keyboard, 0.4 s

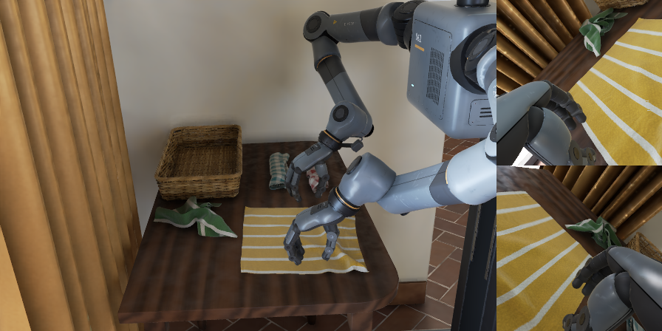R 131 594 1165, 0 100 0, -99 0 -15, 37, tips 16 20 123, 26 73 125, 6 74 125, -15 74 121. L 112 595 895, 0 100 1, 97 0 -24, 36, tips 17 -21 123, 26 -73 124, 6 -74 124, -15 -74 121. Base. Camera 648, -2 40 92, 100 4 0

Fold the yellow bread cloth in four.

R> a24 f18 w7 e9 j1 L> a10 f16 w11 q11
